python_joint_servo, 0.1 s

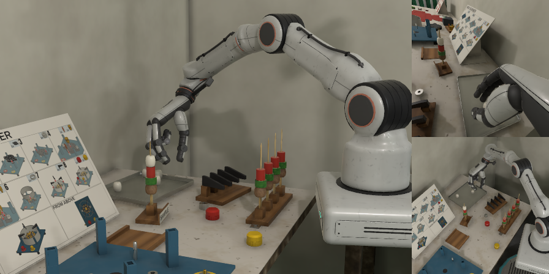R joints 47 58 57 -110 -96 124, 599 -359 99, -19 29 -94, 85 53 -1, 24, tips 21 44 177, 33 89 178, 9 89 178, -14 58 94, -30 56 84. Torso joints 530. Base. Camera 278 1291 522, 13 -97 -21, -99 -13 0
arm.servo_j([0.822, 1.011, 0.992, -1.929, -1.674, 2.172])
arm.gripper.move(0.024)
arm.move_thumb(0.021, 0.044, 0.177)
arm.move_index(0.033, 0.089, 0.178)
arm.move_middle(0.009, 0.089, 0.178)
arm.move_ring(-0.014, 0.058, 0.094)
arm.move_little(-0.030, 0.056, 0.084)
torso.move(0.530)
base.move(0.000, 0.000, 0.000)

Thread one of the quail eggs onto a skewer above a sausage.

arm.servo_j([0.801, 1.112, 0.872, -1.930, -1.594, 2.216])
arm.move_index(0.033, 0.090, 0.178)
arm.move_ring(-0.014, 0.058, 0.093)
